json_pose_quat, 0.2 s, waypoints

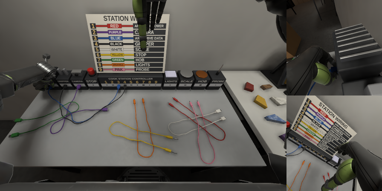R 425 1 1265, 0 0 -100, 100 0 0, 96, tips 15 -12 123, 21 106 124, 4 106 125, -13 107 122, -28 104 102. L 597 595 881, 36 8 -93, 21 -98 0, 2, tips 8 -36 122, 17 -61 125, 7 -45 63, -10 -43 56, -22 -42 51. Base. Head 0 51. Camera 95 1 1409, 62 0 -78, 0 -100 0
{"right": {"position": [0.425, 0.001, 1.265], "rotation": [0.000, 0.707, 0.707, 0.000], "gripper": 0.096, "thumb": [0.015, -0.012, 0.123], "index": [0.021, 0.106, 0.124], "middle": [0.004, 0.106, 0.125], "ring": [-0.013, 0.107, 0.122], "little": [-0.028, 0.104, 0.102]}, "left": {"position": [0.597, 0.595, 0.881], "rotation": [0.019, -0.977, -0.101, -0.187], "gripper": 0.002, "thumb": [0.008, -0.036, 0.122], "index": [0.017, -0.061, 0.125], "middle": [0.007, -0.045, 0.063], "ring": [-0.010, -0.043, 0.056], "little": [-0.022, -0.042, 0.051]}, "base": [0.000, 0.000, 0.000], "head": [0.001, 0.897]}

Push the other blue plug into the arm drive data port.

{"right": {"position": [0.427, 0.002, 1.264], "rotation": [0.000, 0.707, 0.707, -0.001]}, "left": {"position": [0.597, 0.593, 0.880], "rotation": [0.011, -0.979, -0.065, -0.192], "gripper": 0.000, "thumb": [0.022, -0.062, 0.111], "index": [0.021, -0.032, 0.111], "middle": [0.007, -0.044, 0.063], "ring": [-0.011, -0.044, 0.056], "little": [-0.021, -0.042, 0.051]}}
